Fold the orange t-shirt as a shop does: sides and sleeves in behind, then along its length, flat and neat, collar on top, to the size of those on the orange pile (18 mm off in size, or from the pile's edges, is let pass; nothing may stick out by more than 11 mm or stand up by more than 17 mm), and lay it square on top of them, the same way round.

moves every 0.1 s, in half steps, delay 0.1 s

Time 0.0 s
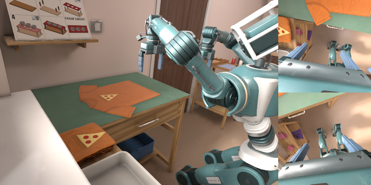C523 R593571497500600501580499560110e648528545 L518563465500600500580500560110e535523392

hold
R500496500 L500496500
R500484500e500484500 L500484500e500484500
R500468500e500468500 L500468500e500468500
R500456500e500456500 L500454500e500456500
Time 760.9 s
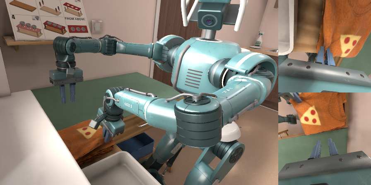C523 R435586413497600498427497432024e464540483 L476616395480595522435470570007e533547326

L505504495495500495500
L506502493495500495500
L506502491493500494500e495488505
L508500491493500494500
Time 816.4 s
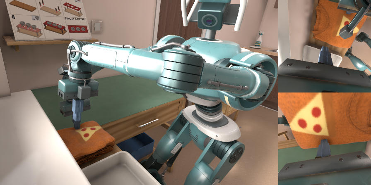C523 R441618414500600500427500432000e465555485 L455584377490599491573514567000e524527341

hold
R500502500
hold
R498502502
R497502503
R497502505
R497502505
R495502503
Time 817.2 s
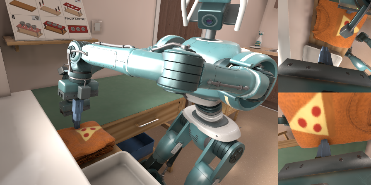C523 R441618415500600500427500432000e465555485 L455584376490599491573514567000e524527341

R495502503
hold
hold
R500502502
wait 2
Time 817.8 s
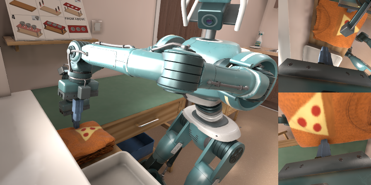C523 R440618415500600500427500432000e465555486 L455584376490599491573514567000e524527341

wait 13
R498498500
R498494500
R500486500
R500480500
R500470500e498482502
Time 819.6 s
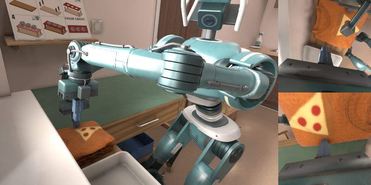C523 R440617416500600500427500432000e465554486 L455584376490599491573514567000e524527341

R500464500e497474503
R498458498500500502500
R495454495497500503500
R488448487
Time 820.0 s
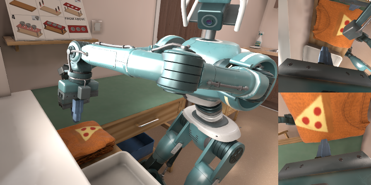C523 R440609415499600500427500432000e464550486 L455584376490599491573514567000e524527341

R483446482497500503500
R477440473497500503500
R474438470497500503500
R473442472497500503500
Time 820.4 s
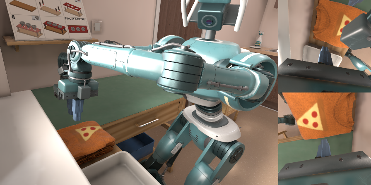C523 R437598412497600498427496432000e464545483 L455584376490599491573514567000e524527341

R475450474497500503500
R480462479
R485472484498500502500
R491486492
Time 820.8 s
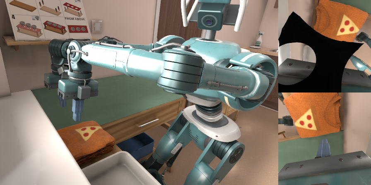C523 R432587406495600496427493432000e464540476 L455584376490599491573514567000e524527341

hold
hold
R505498505500500500540 L505498503500500500540
R510494512500500502540 L512494509500500500540
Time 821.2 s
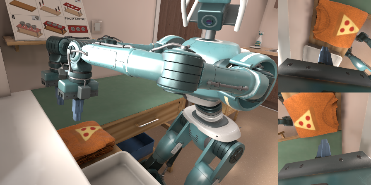C523 R430585405494600495427493432000e464540475 L455584377490599491573514567000e524527341

R514490519498500502540 L521490515500500500540
R519488527498500502540 L529490518498500500540
R526486532498500502540e500490547 L536486522498500502540
R529482537497500503540 L541484527500500502540
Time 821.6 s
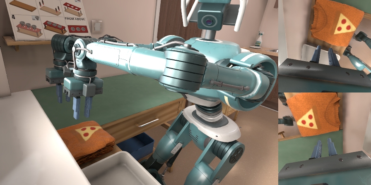C523 R433583409493600494427491432025e464539481 L459583379490599490573514567030e525525340

R532480542497500503540 L545482530500500502540
R532482542497500503540 L545484530498500500540
R530482541498498502540 L545482530498498500540e508476500
R530480541498498502540 L545482528500498500534
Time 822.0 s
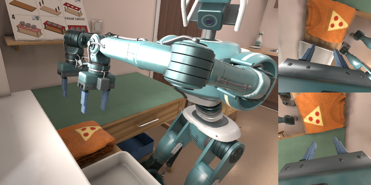C523 R440580417491599492427487432061e465538493 L469579385489599489572516567066e527522338

R532480542497500503500 L547482529500500502500
R532482540 L545484528
R527484535498500502500 L539486527
R520486529498500502500 L530488521
